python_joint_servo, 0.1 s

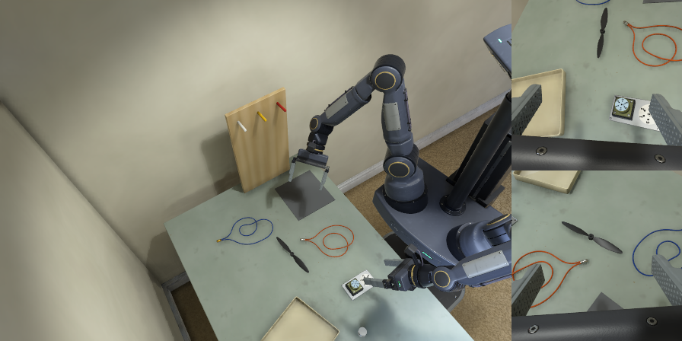R joints 59 2 -1 124 53 49 44, 344 -395 256, 66 33 -68, 53 -84 10, 110. L joints -10 21 1 128 72 22 27, 406 12 257, 29 -70 -65, -93 -6 -36, 110. Torso joints 568. Base. Camera 893 205 1425, -30 -53 -79, -79 61 -11
right.servo_j([1.025, 0.031, -0.010, 2.160, 0.927, 0.856, 0.769])
right.gripper.move(0.110)
left.servo_j([-0.176, 0.366, 0.018, 2.233, 1.250, 0.392, 0.466])
left.gripper.move(0.110)
torso.move(0.568)
base.move(0.000, 0.000, 0.000)

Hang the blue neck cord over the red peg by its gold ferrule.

right.servo_j([1.027, 0.030, -0.012, 2.160, 0.927, 0.860, 0.767])
left.servo_j([-0.177, 0.364, 0.020, 2.236, 1.253, 0.389, 0.465])
base.move(0.017, 0.012, -0.013)
